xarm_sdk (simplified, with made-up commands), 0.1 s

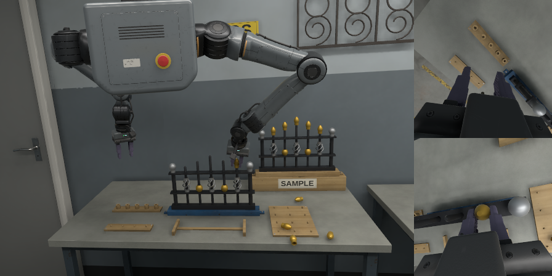R 241 -340 1013, 50 0 -87, -25 -96 -15, 25. L 343 162 1074, 19 7 -98, 37 -93 0, 44. Base. Camera -1088 -66 1468, 97 -11 -24, -12 -99 -6
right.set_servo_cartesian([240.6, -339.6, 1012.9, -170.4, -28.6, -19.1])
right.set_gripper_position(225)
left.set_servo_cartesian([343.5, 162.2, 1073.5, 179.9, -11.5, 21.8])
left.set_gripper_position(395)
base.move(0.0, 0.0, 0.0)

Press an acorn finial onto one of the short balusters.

right.set_servo_cartesian([238.5, -339.8, 1009.0, -170.8, -28.2, -19.0])
right.set_gripper_position(0)
left.set_servo_cartesian([343.6, 162.1, 1073.5, 179.9, -11.5, 21.8])
base.move(-0.1, 0.0, 0.0)
